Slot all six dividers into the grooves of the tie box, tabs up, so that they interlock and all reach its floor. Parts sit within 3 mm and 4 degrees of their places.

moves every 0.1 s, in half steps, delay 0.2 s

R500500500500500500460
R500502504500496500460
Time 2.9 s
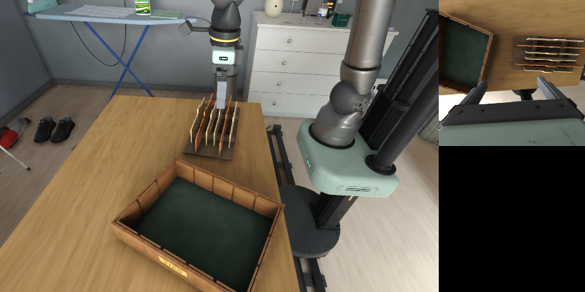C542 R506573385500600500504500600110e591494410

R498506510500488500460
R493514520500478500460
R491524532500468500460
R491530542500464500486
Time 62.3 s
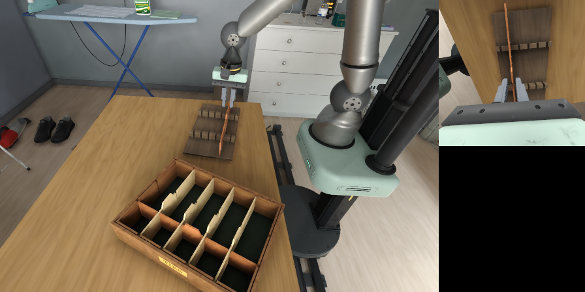C542 R515608428500600499402500517016e587495420

hold
R500500500
R500504500
R500520500
R500538500502498498500
R500546500
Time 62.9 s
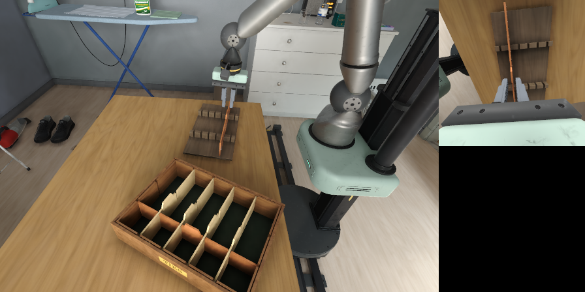C542 R515609428500600500402500517016e586496421

R500548500500500500500
R500536500
R500524500
hold
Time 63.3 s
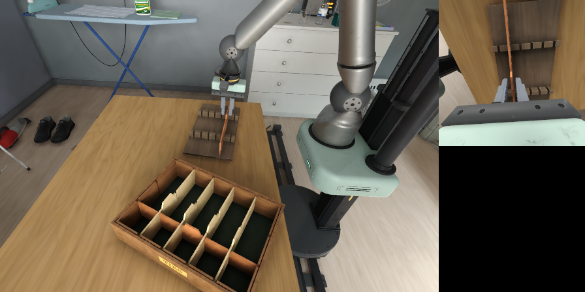C542 R515619428501600500401500517016e579498422

hold
hold
R500500500500500500484
hold
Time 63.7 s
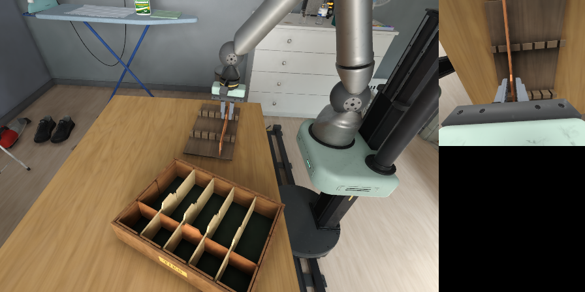C542 R515621428500600500401500517016e578498422

hold
hold
hold
hold
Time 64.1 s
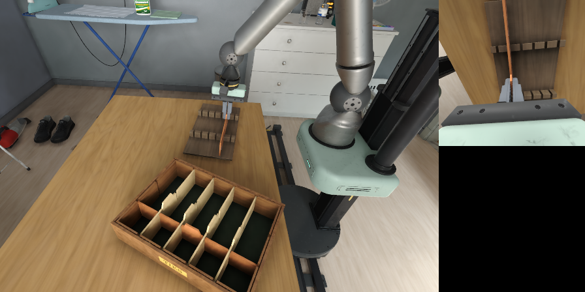C542 R515621428500600500401500517003e578498423

R500486500
R500468500
R500444500
R500426500
R500420500
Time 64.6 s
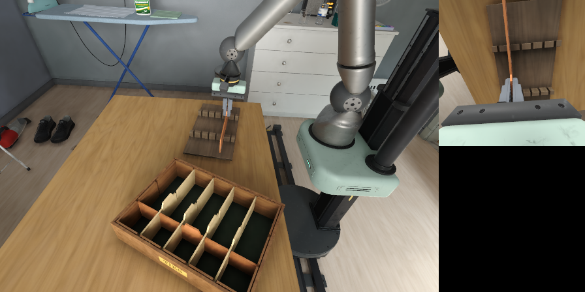C542 R515614428500600500401500517003e583496421

R498428496500498500500
R497450478500488500500
R494472456500478500500
R488488430500472500500
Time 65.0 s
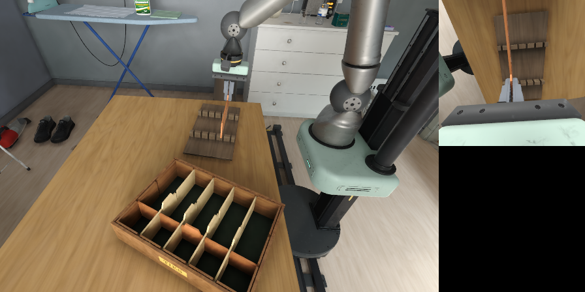C542 R515599426500600500401500513003e592494419

R487496409498468500500
R485500399498466500500
R483500399500464500500
R486502397500464500500
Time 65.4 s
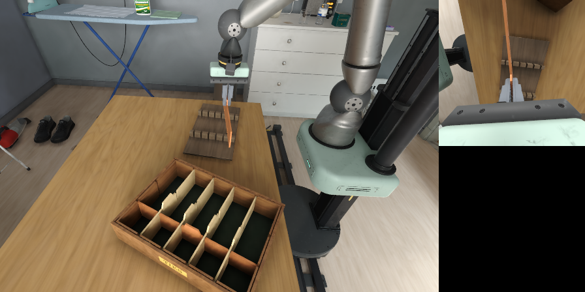C542 R511597407500600500401500489003e590494416

R486500397500466500500
R486500397500466500500
R484500397498466500500
R484500397498464500500
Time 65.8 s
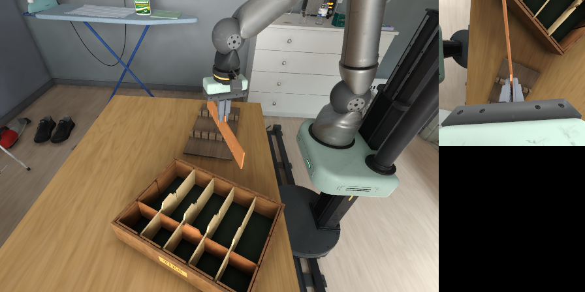C542 R508597385500600501407501463003e583496413

R485500399500464500500
R486500397500466502500
R486500397498466502500e459524463
R486500397498466500500e457526458
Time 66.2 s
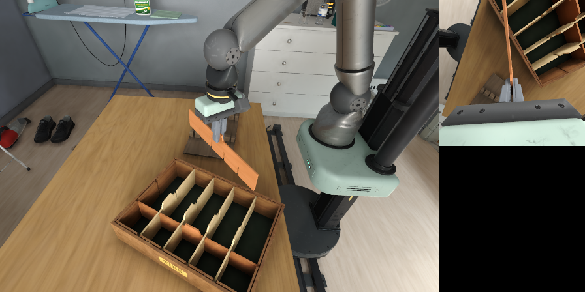C542 R504597362500600501420500439003e573501407

R485502399500466500500
R485504403500464500500
R487508411498466500500
R490510434498474500500
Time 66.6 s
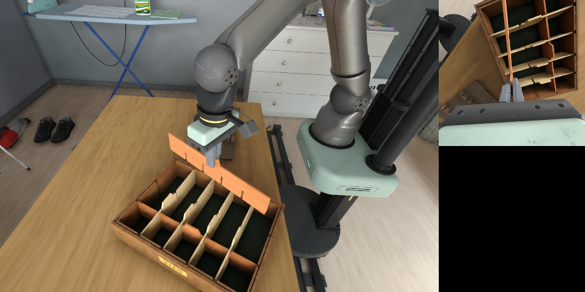C542 R501598340500600500440501420003e562508398

R493508460500482502500
R497510482500490502500
R500510494
R500508500
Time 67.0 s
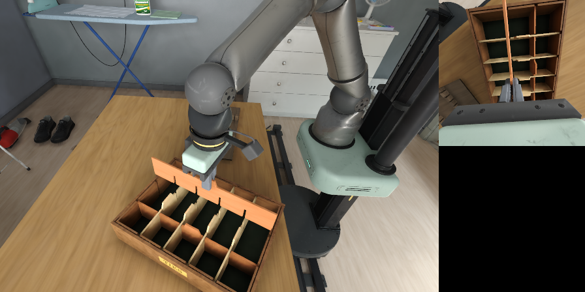C542 R499600330500600500452500412003e557512393

R500504500
hold
hold
hold
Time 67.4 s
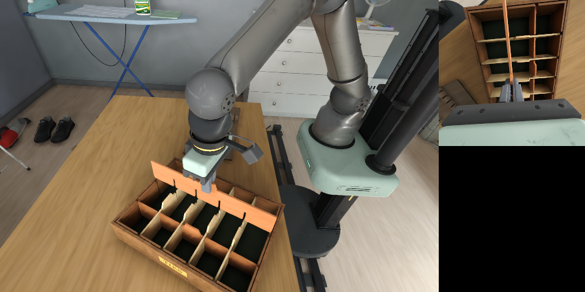C542 R499601329500600500452500412003e557513392

R500508502
R500516502
R500516500
R500514500
R500514500
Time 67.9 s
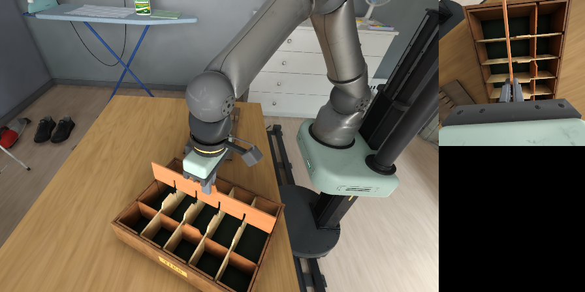C542 R499603330500600500452500412003e556513392

R500516500
R502524500
R500532500
R500538500
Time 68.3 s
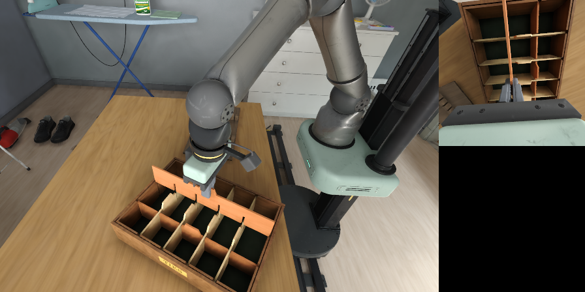C542 R499607330500600500452500412003e555514392

R500542500
R500544500
R500542500
R500528500
